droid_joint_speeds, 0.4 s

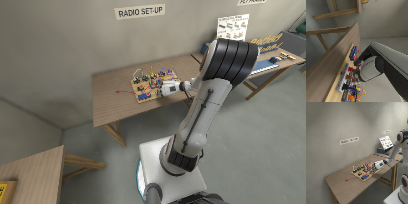R joints 36 20 126 -85 -82 5, 552 -69 75, 72 19 -67, -15 98 12, 7, tips 20 48 175, 22 89 178, 9 64 89, -15 61 80, -32 59 72. Torso joints 508. Base. Camera 12 137 715, 57 -14 -81, -25 -97 0

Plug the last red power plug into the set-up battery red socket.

[0.01, -0.18, 0.00, -0.04, -0.08, 0.21, 0.95, 0.004, -0.006, 0.003, -0.002, -0.003, 0.000, -0.002, -0.005, 0.027, 0.002, -0.008, 0.018, 0.004, -0.007, 0.025, 0.000, 0.000, 0.000, 0.000]
